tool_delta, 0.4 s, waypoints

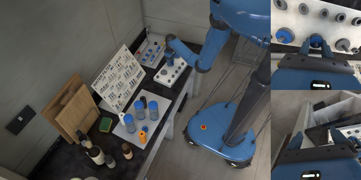R 460 1075 1192, -23 95 18, -62 0 -79, 94. L 117 1156 1140, 0 100 0, -60 0 -80, 40. Base. Camera 1988, -11 79 61, 99 13 0

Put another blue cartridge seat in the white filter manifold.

R500500500 L500500501500500501514 B500500500
